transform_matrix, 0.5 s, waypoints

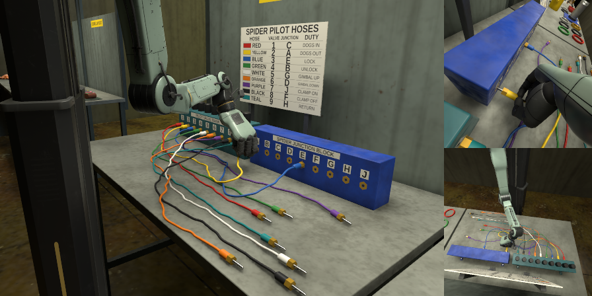R 420 248 51, 8 26 -96, 38 -90 -21, 0, tips 23 52 129, 24 69 129, 8 52 86, -14 48 77. Base. Camera 69 -822 415, 24 93 -29, 97 -25 0
matrix: 0.921 0.382 0.080 0.420 0.351 -0.901 0.257 0.248 0.170 -0.208 -0.963 0.051; gripper: 0.000; thumb: 0.023 0.052 0.129; index: 0.024 0.069 0.129; middle: 0.008 0.052 0.086; ring: -0.014 0.048 0.077
base: 0.000 0.000 0.000

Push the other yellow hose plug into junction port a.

matrix: 0.920 0.383 0.082 0.445 0.351 -0.900 0.259 0.260 0.173 -0.210 -0.962 0.053; thumb: 0.026 0.069 0.117; index: 0.027 0.055 0.121; middle: 0.008 0.052 0.079; ring: -0.014 0.049 0.071
base: 0.001 0.000 0.000
